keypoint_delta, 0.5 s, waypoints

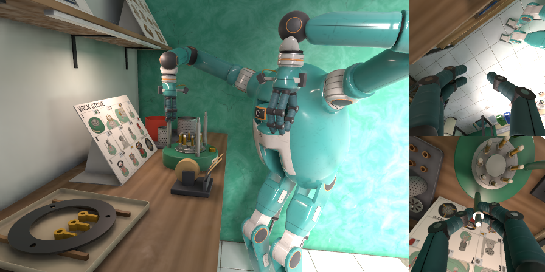R -142 197 1087, 0 100 0, 39 0 -92, 6, tips 0 -13 145, 12 10 146, -12 11 146. L 203 129 644, -1 100 -1, 67 1 74, 35, tips 0 27 145, 12 -25 146, -12 -25 147. Base. Camera 386, 1 24 97, 100 -4 0

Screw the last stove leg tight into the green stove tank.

R501500499523500492479500507t500522489i500485493m500484493 L500500500503500503497500496t500500500i500501500m500500500 B500500500
